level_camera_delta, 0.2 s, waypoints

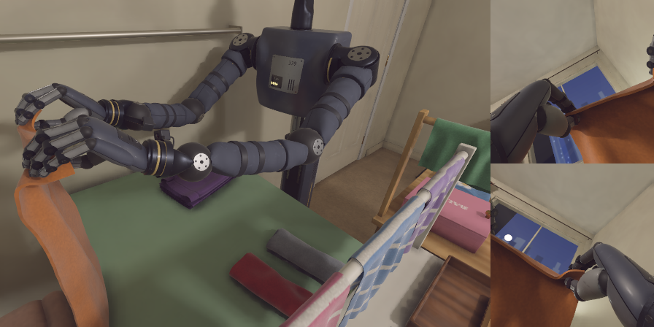R -394 196 440, -59 26 -77, -20 -96 -17, 0, tips 15 43 122, 20 56 126, 4 53 126, -12 47 121, -27 49 109. L -284 195 308, -86 26 -45, 20 96 17, 0, tips 16 -42 123, 16 -58 126, 4 -55 127, -13 -48 121, -27 -51 110. Base. Camera 1441, 1 53 85, 100 -3 0

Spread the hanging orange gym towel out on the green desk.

R509515507504500495500t504527486i500479491m500489495r500500500l500500500 L509515507504500495500t504472485i503520491m500512494l500500500 B500500500
